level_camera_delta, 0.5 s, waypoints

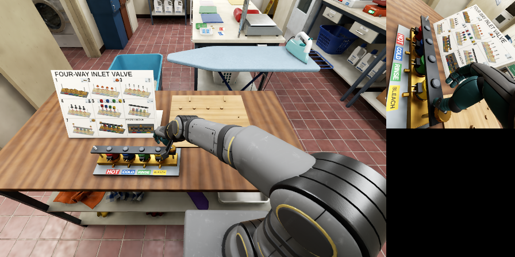R -109 506 358, -5 100 4, -71 -6 70, 39, tips 20 13 104, 20 64 105, 6 64 105. Base. Camera 1480, 0 76 65, 100 0 0

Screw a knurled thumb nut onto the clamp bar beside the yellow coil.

R517501513501500500496t493503500i500500500m500500500 B500500500
